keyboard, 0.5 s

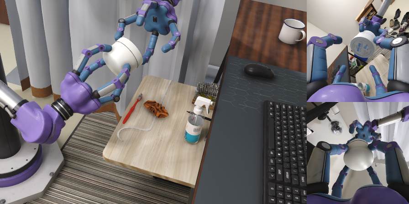R -54 570 811, 66 -34 67, -48 -88 2, 86, tips 0 -51 179, 54 0 178, 0 54 178, -51 0 178. L 18 533 891, -34 21 -91, -93 5 36, 130, tips 0 75 179, 75 0 179, 0 -75 179, -75 0 179. Camera 849, 6 65 76, 100 -10 0

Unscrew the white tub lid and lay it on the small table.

R> x15 L> a1 f1 s4 k19 e8 l36
